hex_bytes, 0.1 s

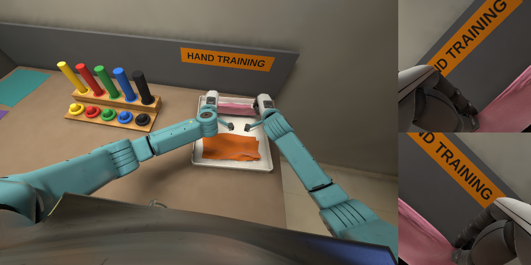R 254 512 464, 5 85 53, 8 -53 84, 0, tips 14 37 123, 21 49 125, 4 51 124. L 60 512 483, 5 84 54, -8 54 -84, 0, tips 15 -36 125, 21 -49 125, 5 -47 126. Base. Head 9 57. Camera 1412, 0 84 54, 100 0 0

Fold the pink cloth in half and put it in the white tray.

7FD7B88017F2802801FFF8008008008008008008008008008008477FF800800800FEB800800800800800800800800800800800800800800
